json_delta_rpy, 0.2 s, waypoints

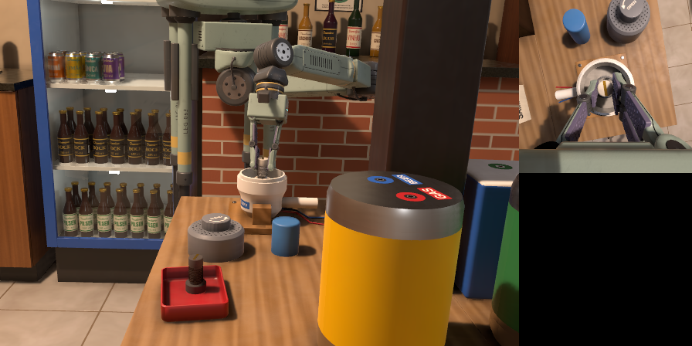R 655 -42 137, 38 -18 -91, -43 -90 0, 22. Camera 1733 -359 427, -93 27 -27, 27 96 3

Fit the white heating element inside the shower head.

{"arm": {"position": {"x": 0.0, "y": 0.0, "z": -7.5}, "grip": 0.11}}
